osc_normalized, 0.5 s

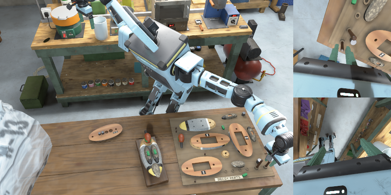R 308 -392 444, 0 0 -100, 0 -100 0, 110. L 113 874 78, -1 0 -100, -38 -92 0, 23. Base. Camera 965 854 1221, -46 -49 -74, -72 69 -1

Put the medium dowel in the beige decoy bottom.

[0.000, 0.000, 0.000, 0.000, 0.000, 0.000, -1.00, -0.003, -0.001, -0.044, 0.000, 0.000, 0.000, 0.59, 0.000, 0.000, 0.000]
